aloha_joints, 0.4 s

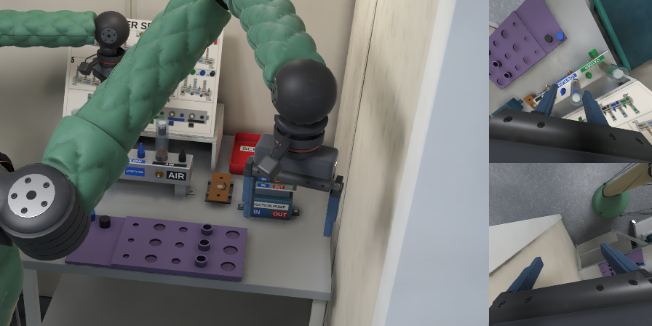R joints 121 14 53 130 49 91 26, 79 -649 564, 0 0 -100, 0 100 0, 110. L joints 88 23 -86 96 91 -93 -143, 767 -55 261, -4 -1 -100, 59 81 -3, 48. Torso joints 763. Base. Camera -871 -811 1272, 82 20 -54, 28 -96 7
[1.537, 0.395, -1.502, 1.671, 1.580, -1.625, -2.493, 0.43, 2.112, 0.244, 0.919, 2.266, 0.861, 1.580, 0.453, 1.00, 0.763, 0.000, 0.000, 0.000]

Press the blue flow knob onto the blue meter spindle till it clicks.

[1.483, 0.434, -1.507, 1.791, 1.602, -1.600, -1.957, 0.43, 2.112, 0.244, 0.918, 2.264, 0.861, 1.582, 0.454, 1.00, 0.762, 0.000, 0.000, 0.000]
